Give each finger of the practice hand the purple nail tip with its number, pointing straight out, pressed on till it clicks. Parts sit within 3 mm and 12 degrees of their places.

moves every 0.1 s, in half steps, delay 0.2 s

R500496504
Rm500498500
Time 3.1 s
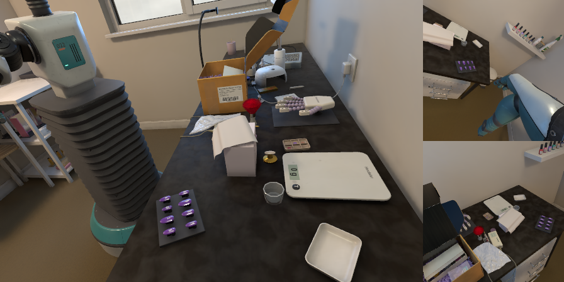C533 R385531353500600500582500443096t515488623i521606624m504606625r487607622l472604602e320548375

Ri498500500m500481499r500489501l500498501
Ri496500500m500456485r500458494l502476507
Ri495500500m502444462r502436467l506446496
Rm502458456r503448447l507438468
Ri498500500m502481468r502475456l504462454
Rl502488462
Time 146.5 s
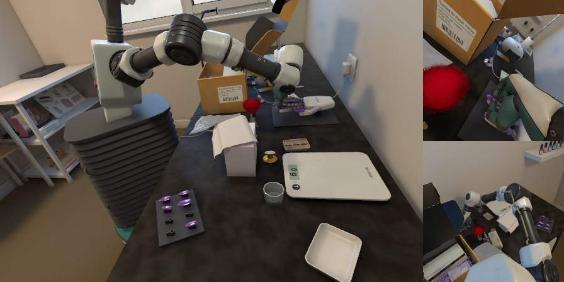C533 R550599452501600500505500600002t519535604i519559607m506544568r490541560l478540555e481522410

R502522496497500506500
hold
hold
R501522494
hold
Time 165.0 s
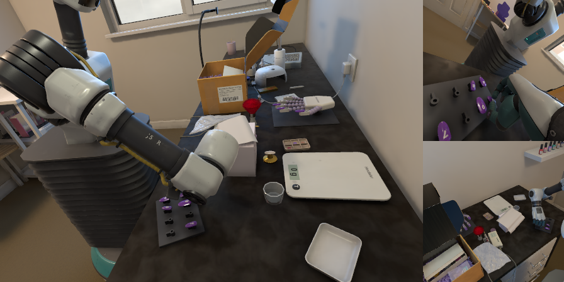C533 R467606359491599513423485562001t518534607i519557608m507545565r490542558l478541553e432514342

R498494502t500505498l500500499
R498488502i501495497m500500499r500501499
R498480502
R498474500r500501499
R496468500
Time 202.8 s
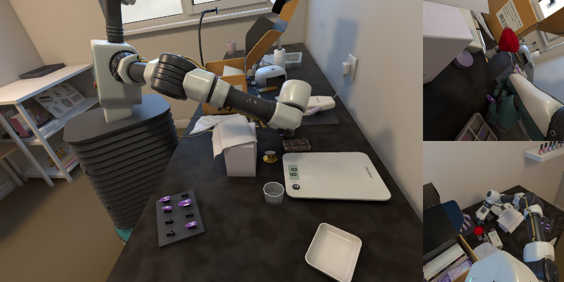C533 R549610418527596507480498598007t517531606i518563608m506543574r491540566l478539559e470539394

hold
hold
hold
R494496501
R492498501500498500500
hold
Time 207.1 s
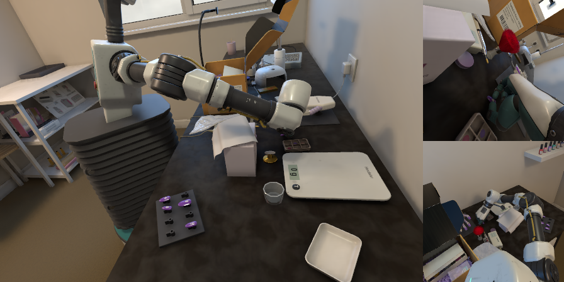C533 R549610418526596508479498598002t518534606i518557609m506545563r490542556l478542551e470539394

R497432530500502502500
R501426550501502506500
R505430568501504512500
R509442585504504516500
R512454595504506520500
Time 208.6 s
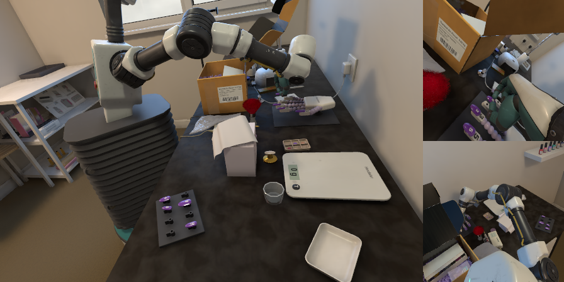C533 R554592460498599511490489599002t518534606i518557609m506545563r490542556l478542551e487520419

hold
hold
hold
hold
hold
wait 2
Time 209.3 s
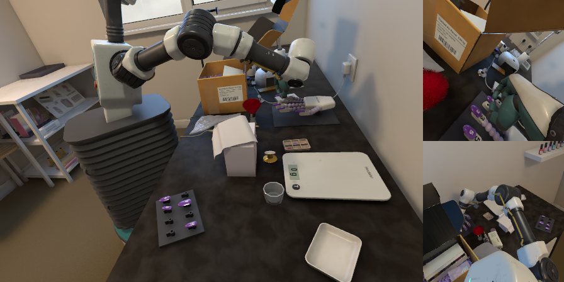C533 R554593460498599512491488599002t518534606i518557609m506545563r490542556l478542551e487521419

hold
hold
R498496498
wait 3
R496504502
R496512502
R496514502
R498510502500500498500
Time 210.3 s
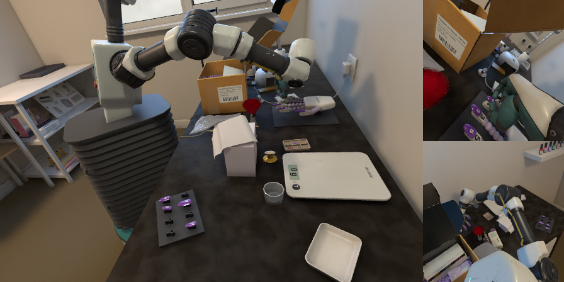C533 R554594460499599512491488599002t518534606i518557609m506545563r490542556l478542551e487521419

R498506500
hold
R496498500
hold
hold
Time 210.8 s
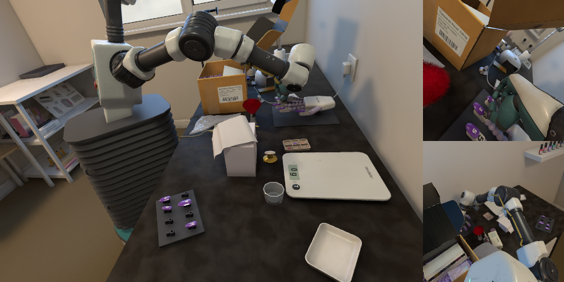C533 R554597460499599512491488599002t518534606i518557609m506545563r490542556l478542551e488522419

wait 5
R496498500i501493496r500501499
R496500500
R496504500
hold
hold
hold
R496502500
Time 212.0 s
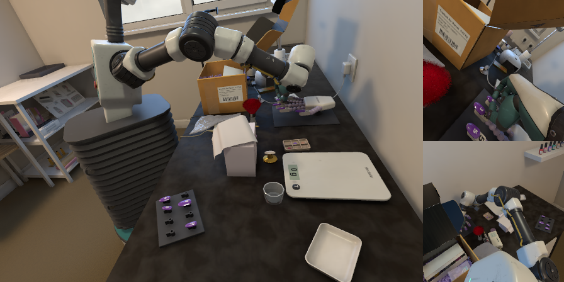C533 R554597460499599512491488599002t518534606i518557608m506545563r490543556l478542551e488522419

hold
R494504501t500504499
R494506501
hold
R496506498498500502500
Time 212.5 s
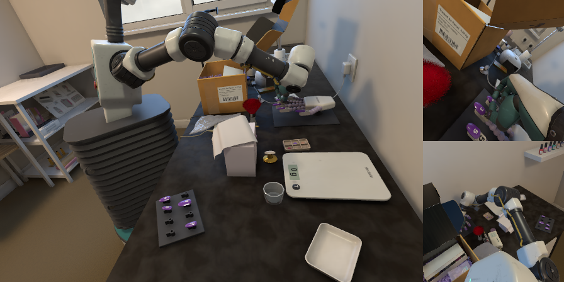C533 R554598460500599512491488599002t518534606i518557608m506545563r490543556l478542551e488522419

hold
R496504500
hold
hold
R498506498
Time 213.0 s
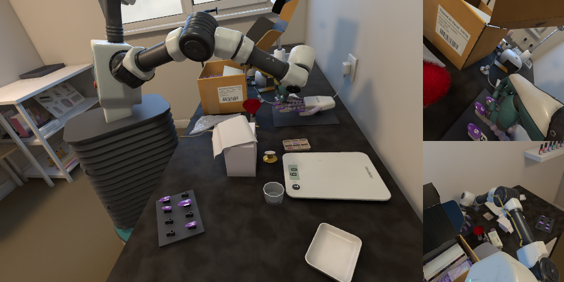C533 R554598460499599511491489599002t518534606i518557608m506545563r490543556l478542551e488523420

R498506498
R498508498
R498508498
hold
hold
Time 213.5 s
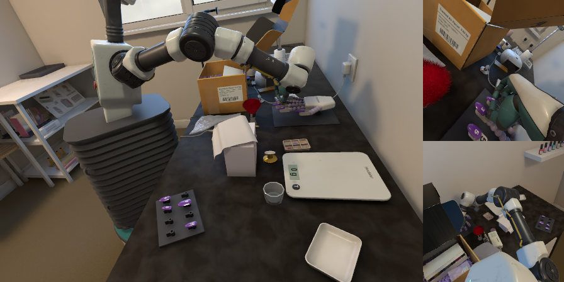C533 R554599460499599511491489599000t518536605i518557608m506545563r490543556l478542551e489523420

R498504498t500501502
R498502498
R498500498
R498498498t500501501
hold
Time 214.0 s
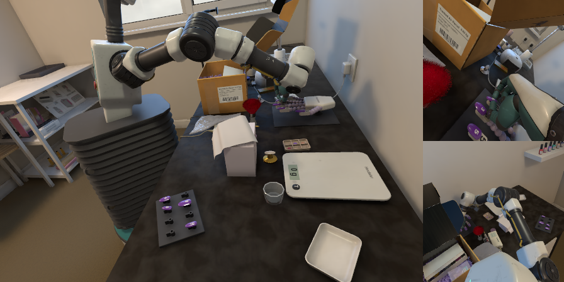C533 R554599460499599511491489599000t518536605i518557609m506545563r490543556l478542551e489523420

hold
R498500500
hold
hold
hold
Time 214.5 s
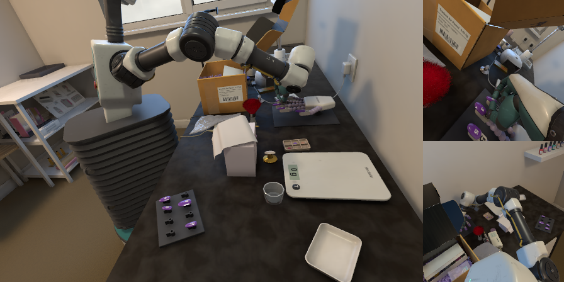C533 R554598460499599511491489599001t518535606i518557609m506545563r490543556l478542551e489523420

R496498500
R496496500
R496492500
R498490500
R498486500
R496484502
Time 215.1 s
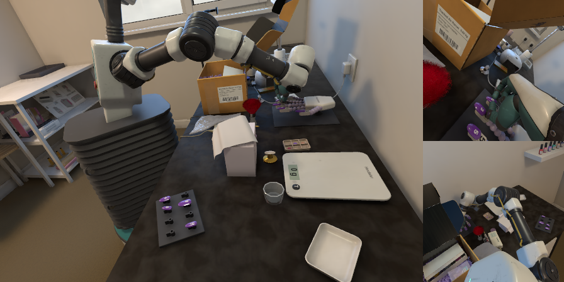C533 R554598460499599511491489599002t518534606i518556608m506545563r490543556l478542551e488522420

R496484502t499505498i501495497r500500501
R496488500t500505498i500498500m500500501
hold
Rt500503501i500500503m500498511r500497510l501497508
Rt500504501i500500502
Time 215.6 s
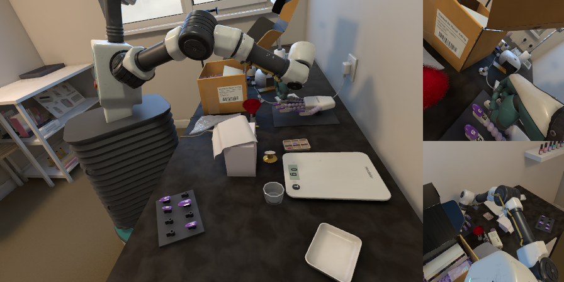C533 R554595460499599511491489599000t517538606i520551606m506545563r490543557l478542551e488521419

hold
Rt500502499i500498499r500500502
Rt500503497i500497498m500501499r500501498l500501499
Rm500500497r500500497l500501498
R496488498t501502498i501499499m500500498r500500498
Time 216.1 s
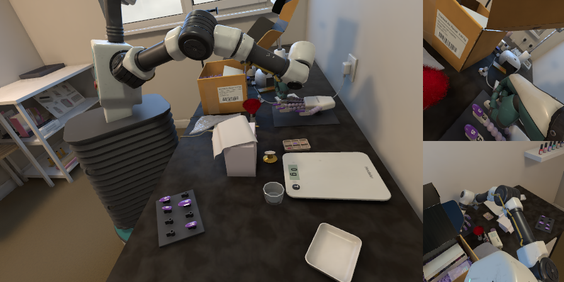C533 R554595460499599511491489599000t517540607i519551608m506543574r490540566l479539559e488521419

R495474492t501497499i500505500m500499500r500499500l501500500
R496458478t501492500i499511500m500500502r500500502l500500501
R494448460t500490502i498513501m500500503l500500502
R493446440
R492448426t500496500r500500501
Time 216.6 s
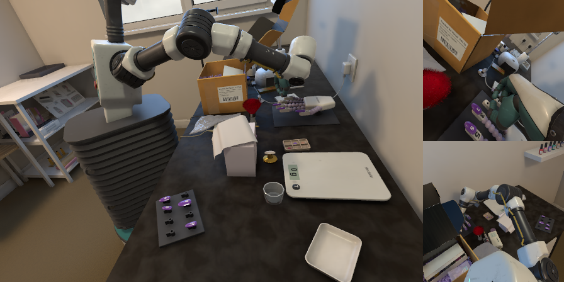C533 R554589456499599511491489599004t518533606i519560607m506543573r490540565l478540558e485520416

R492458428498500500500
R491468441
R492480461
R494488481
R495492494
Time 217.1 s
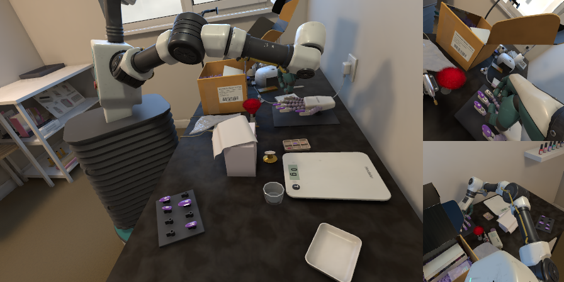C533 R553580441499599511491489599010t518529606i518565608m506543575r490540566l478540559e482521411

hold
R496496500
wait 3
Rt504502501i499503502m500500501
Rt524514502i499517509m499500514r500499505l500500501
Rt542532495i501550506m497529545r498509535l500500517
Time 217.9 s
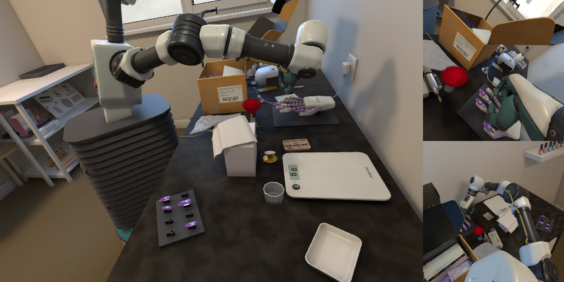C533 R553580439499599510491489599010t518530607i518565609m506543575r490540566l478540559e482522410

Rt543548482i508568491m497581544r494551554l493521540
Rt523555470i507553484m499602515r492596531l481564537
Rt499546470i508527485m501578487r492595497l479577512
Rt488530479i504509492r499558477l486561487
Rt490512491i503503498m500508494l496525485
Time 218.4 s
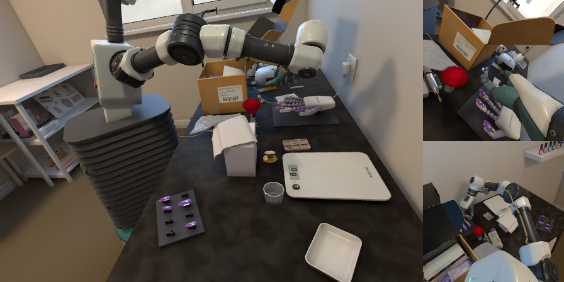C533 R553580439499599510491489599034t569584588i523635605m503630620r483609620l467578605e482522410

Rt495498505i502494506m500482511r502495504l500507494
Rt493488514i502486512m500425514r503446522l503479513
Rt486481518i502475518m501396477r506403498l513435509
Rt479481514m501419443r507408456l519420477
Rt482486509i501488507r508448442l514443453
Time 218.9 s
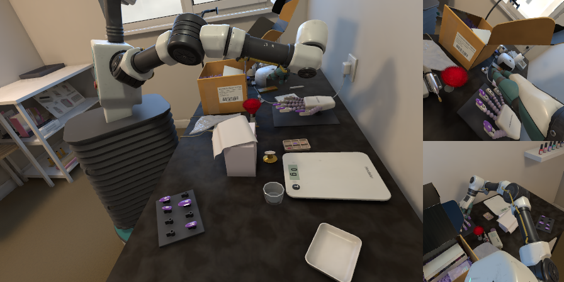C533 R553580439499599510491489599004t554596584i528630609m504599626r484611619l460608598e482522410

Rt489494503i500492504r503488462l508481458
Rt496498500i500495502m500501493r499499488l503499484
Rt499498499m500500497r500500494l501501495
Rt500497501i499499501
Rt500486514i496499501m500500501r500501497
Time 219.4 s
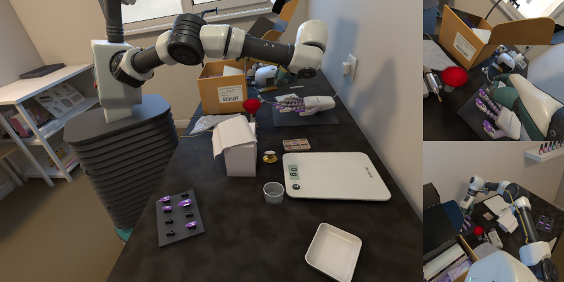C533 R553580439499599510491489599000t533580594i529610621m505541565r490536562l478537557e482522410

Rt494454531i491497502m501501505r500501501
Rt488426529i491496502m501501506r500502504l501501502
Rt487428516i492496502m501502507r500502505l501501503
Rt486448500i494497501m500502505r500503505l501501504
Rm500502504r500502503
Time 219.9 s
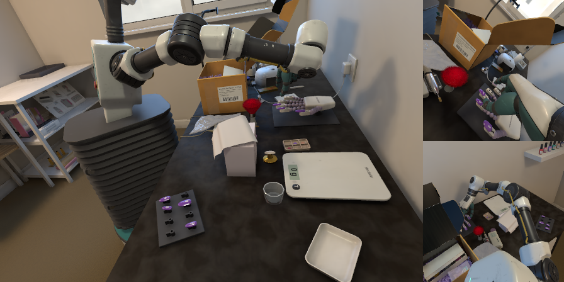C533 R553580439499599510491489599034t526525627i520608623m506541569r491538562l479538556e482522410

hold
hold
R499496506t500514501i500489502
R502498514500502498500t500511501
R508500533500504498500t500512500i500487499
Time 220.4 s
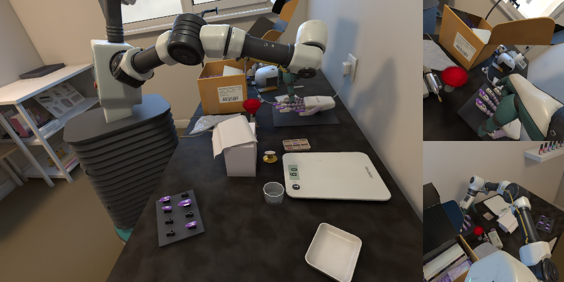C533 R553580440499599511491489599067t515491624i515602625m506543574r491540566l479539559e482522410

R516504555500506500500t500508495i500490493
R527508578500510500500t500511489i500489488
R534514593502516500500t500508496i500496500
R535518597502518500500t500506500i500496502m500500497r499500497l500501498
R532522589502516500500t500500498i500499496m500501500r499500500l500501500
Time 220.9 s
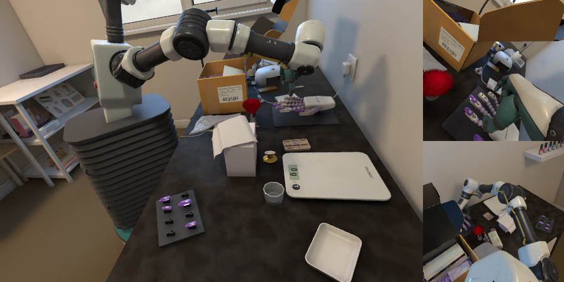C533 R559582454500599511498489599038t515510617i515583618m506543574r491540566l479539559e486519419

R524524570502512498500t500500497i500500498m500500501
R517524548502510498500t500503497i500499500m500500499r500500499l500500499
R507520527502508498500t500500496i500501497m500500501r500500501l500499501
R502514514t500501500i501498498m499500500r501500500l500499500
R498506504t500502500i501496498m500500498r500500498l500500499
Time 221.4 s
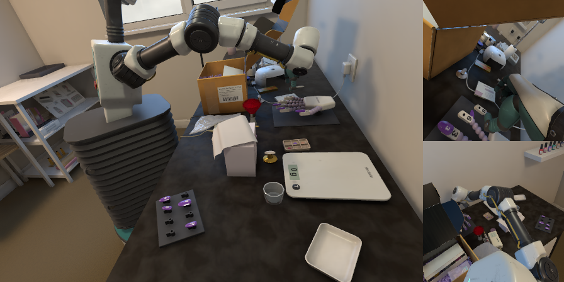C533 R565589470501599512508488599034t515513615i515581619m506544573r490540565l479539558e491519429

Rt500499498i500501497m500500501r500500501l501500500
Rt500501499i500500499m501500500r500500501
Rt500503499i500498500m500500498r500501498l500501498
Rt499498499i499501499m500500501r500500501l500500501
Rr500500501l500500501
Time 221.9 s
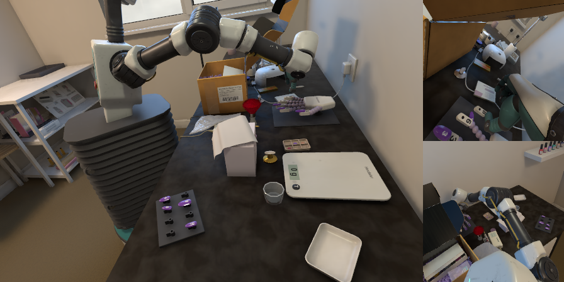C533 R566590471501599512509488599034t515513614i516581615m506544574r490540566l479539559e492520429

hold
hold
R498492502504508500500t500498503i500505506
R502490504506516497500t501491510i500516512
R507492507510524497500t497484511i501514511
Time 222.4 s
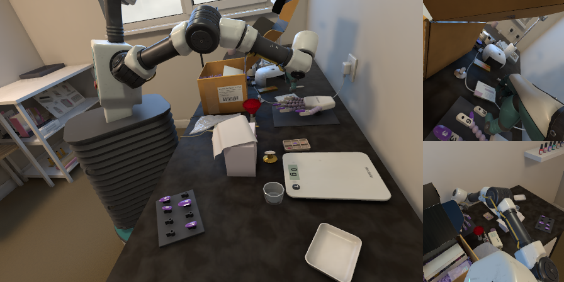C533 R566590471501599512509488599036t515511613i515582613m506544574r490540566l479539560e492520429

R511496511512526497500t501487508
R511500511512526497500i501503501
R507500507510522497500t502497500
R502498504508514499500
R498498502504508500500
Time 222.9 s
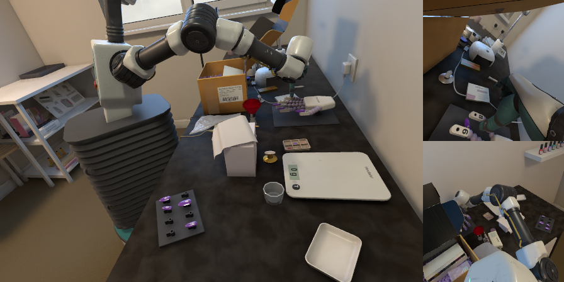C533 R569590473507598521530478593061t516496625i515600626m506544574r490540566l479539560e489518424

hold
hold
hold
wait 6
R498502502
R498510502
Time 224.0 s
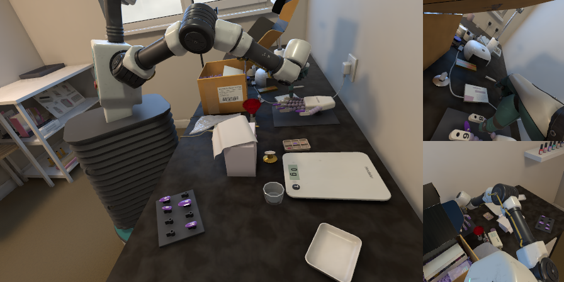C533 R569590473508597522533476591063t515494624i515600626m506544574r490540566l479539560e488518423

R498518502
R498522500
R498524502
R498524502
R498522504
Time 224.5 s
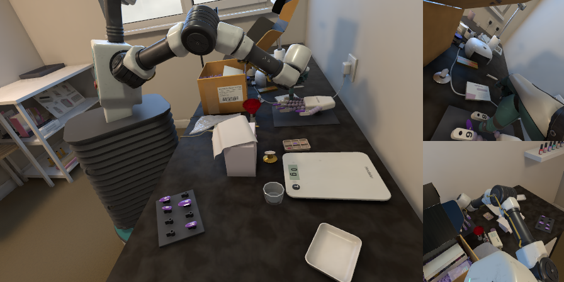C533 R569596474508597522533476591063t515494624i515600626m506544574r490540566l479539560e490520424

R498520504
R498514504
R498512502
R498506500
hold
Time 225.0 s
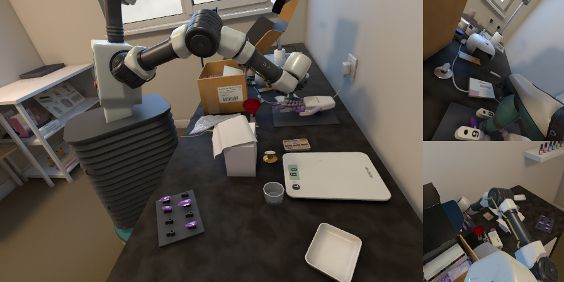C533 R570601474508597522533476591063t515494624i515600626m506544574r490540566l479539560e491522426

hold
R496496500
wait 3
R494496503
R490498505
R487498506
R486496504
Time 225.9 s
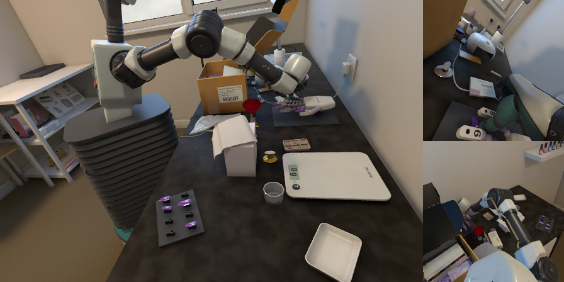C533 R569602475508597522533476591063t515494624i515600626m506544574r490540566l479539560e491522427

R486496504t501500501
R486498504
R486498504
R486498504t502501500
hold
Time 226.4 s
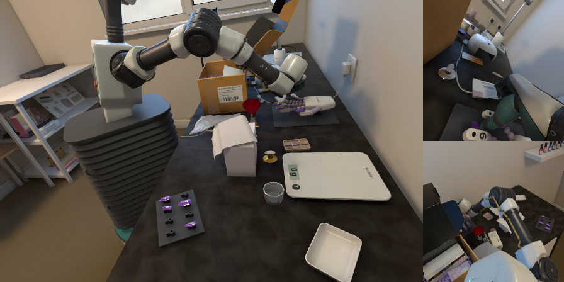C533 R567602475508597522533477591063t513493624i515600626m506544574r490540566l479539560e490521425

Rt505502500
hold
R496496500
Rt503501500
R496496500
